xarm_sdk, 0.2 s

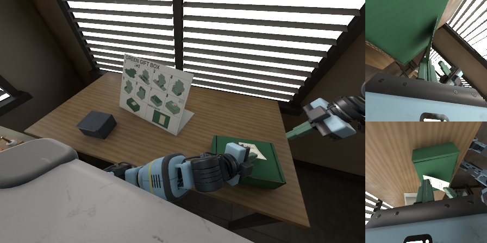R 546 -210 186, -10 41 -91, -97 -26 -2, 0. L 448 -109 139, 68 -62 -38, 56 11 82, 0. Base. Head 22 48. Camera 173 29 541, 62 25 -74, 37 -93 0
right.set_servo_cartesian([546.4, -209.8, 185.8, -179.0, 24.9, -74.4])
right.set_gripper_position(0)
left.set_servo_cartesian([448.4, -108.9, 138.6, 115.0, 25.0, 58.6])
left.set_gripper_position(3)
base.move(0.0, 0.0, 0.0)
head.move(22.0, 48.1)

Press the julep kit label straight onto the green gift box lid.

right.set_servo_cartesian([546.5, -209.9, 185.8, -179.0, 24.9, -74.5])
left.set_servo_cartesian([438.4, -110.6, 125.6, 115.0, 25.0, 58.6])
left.set_gripper_position(21)
